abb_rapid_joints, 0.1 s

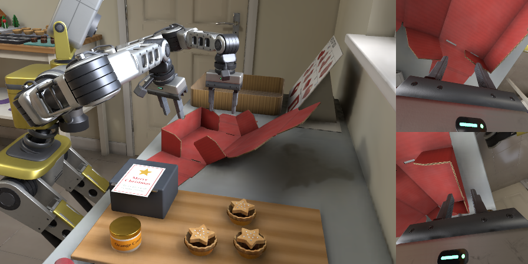R joints 120 39 -96 121 -71 68 18, 364 -44 105, 17 33 -93, -89 45 0, 40. L joints 109 18 -99 72 109 -94 -49, 509 75 82, -1 -1 -100, -98 20 1, 64. Torso joints 221. Base. Camera 508 -1034 480, -6 91 -40, 100 8 2
T_ROB_R: MoveAbsJ [119.6,38.9,-96.4,120.6,-70.7,68.4,18.1], vmax, fine, tool0;
T_ROB_R: g_MoveTo 40.0;
T_ROB_L: MoveAbsJ [109.0,17.8,-98.5,71.6,108.8,-93.6,-48.8], vmax, fine, tool0;
T_ROB_L: g_MoveTo 63.6;
Set_torso [221.2];
Set_base [0.0,0.0,0.0];

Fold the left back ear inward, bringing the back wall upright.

T_ROB_R: MoveAbsJ [118.9,38.8,-98.8,121.6,-72.7,66.0,18.5], vmax, fine, tool0;
T_ROB_L: MoveAbsJ [108.3,18.5,-99.2,73.3,107.5,-91.9,-48.3], vmax, fine, tool0;
T_ROB_L: g_MoveTo 63.9;
